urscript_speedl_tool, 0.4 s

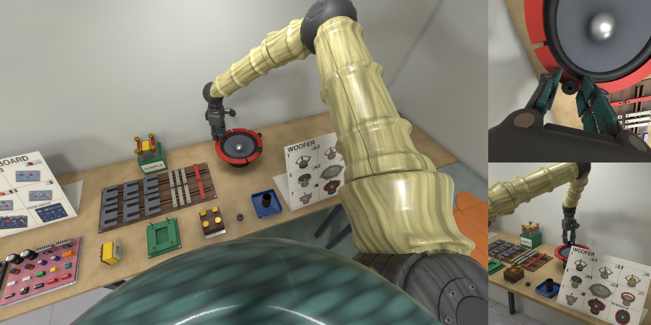R -122 716 733, 0 100 0, -19 0 -98, 37. Base. Head -19 52. Camera 848, 0 79 62, 100 0 0

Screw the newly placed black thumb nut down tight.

speedl(in_tool([0.000, 0.002, 0.001, 0.00, -0.01, -1.88]), a=5)
rq_move(170)
set_base([0.000, 0.000, 0.000])
set_head([0.00, 0.00])
